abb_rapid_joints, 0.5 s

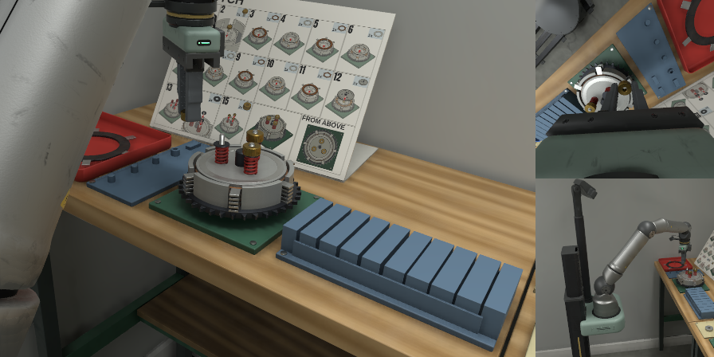R joints -6 36 33 76 -19 73 -111, 572 259 130, 0 0 -100, 51 86 0, 24. Torso joints 441. Camera 23 -224 372, 77 48 -43, 55 -83 7
MoveAbsJ [-5.7,36.2,32.6,75.7,-19.2,73.4,-110.6], vmax, fine, tool0;
g_MoveTo 23.7;
Set_torso [441.1];

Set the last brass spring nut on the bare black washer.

MoveAbsJ [6.6,37.0,43.8,79.7,-25.7,73.4,-166.6], vmax, fine, tool0;
g_MoveTo 0.3;
